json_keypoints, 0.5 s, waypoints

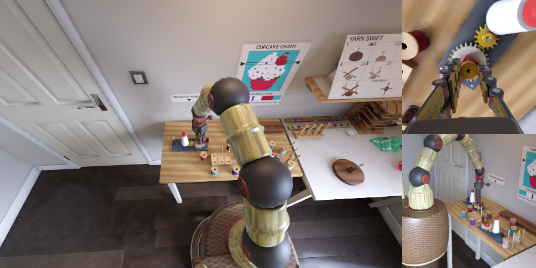R 633 121 75, 0 0 -100, 85 53 0, 28. Base. Camera 52 185 977, 56 -7 -82, -12 -99 0
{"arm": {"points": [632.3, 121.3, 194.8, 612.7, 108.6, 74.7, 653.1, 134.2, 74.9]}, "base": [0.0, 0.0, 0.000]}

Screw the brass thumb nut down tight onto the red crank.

{"arm": {"points": [631.6, 121.4, 194.9, 615.8, 130.9, 74.8, 648.9, 111.7, 75.1]}}
